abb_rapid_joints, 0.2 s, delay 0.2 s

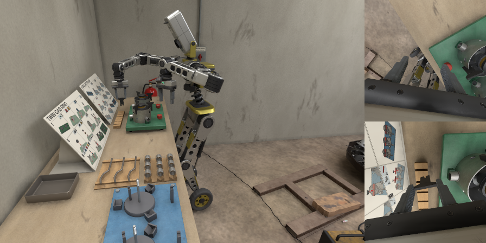R joints 98 16 -102 70 -79 84 -39, 529 -71 135, 0 0 -100, -100 -4 0, 47. L joints 94 84 -74 134 -76 104 -92, 290 310 205, 0 0 -100, 60 -80 0, 71. Torso joints 426. Base. Camera 562 1429 571, -29 -87 -40, -95 31 1
T_ROB_R: MoveAbsJ [98.4,16.2,-101.6,70.1,-79.3,84.1,-39.5], vmax, fine, tool0;
T_ROB_R: g_MoveTo 47.0;
T_ROB_L: MoveAbsJ [94.0,83.7,-74.1,133.6,-76.0,104.0,-91.6], vmax, fine, tool0;
T_ROB_L: g_MoveTo 70.5;
Set_torso [426.5];
Set_base [0.0,0.0,0.0];

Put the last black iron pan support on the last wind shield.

T_ROB_R: MoveAbsJ [104.3,16.4,-98.1,81.7,-75.9,88.2,-55.4], vmax, fine, tool0;
T_ROB_R: g_MoveTo 37.0;
T_ROB_L: MoveAbsJ [94.1,83.6,-74.0,133.5,-75.9,104.1,-91.6], vmax, fine, tool0;
